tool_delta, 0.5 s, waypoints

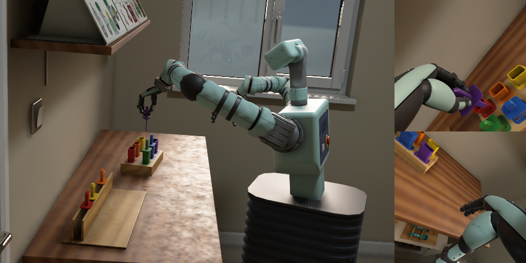R 160 526 2169, 0 100 0, -93 0 37, 81, tips 13 -10 103, 18 89 104, 3 90 105. L -158 456 1941, 0 100 0, 99 0 -12, 4, tips 13 -32 105, 21 -49 105, 5 -49 106. Base. Camera 691, 2 26 97, 100 -8 0

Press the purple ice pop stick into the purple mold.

R500500500500500500500t500500500 L602515531500500502496t501484494i498507497m500507497 B500500500
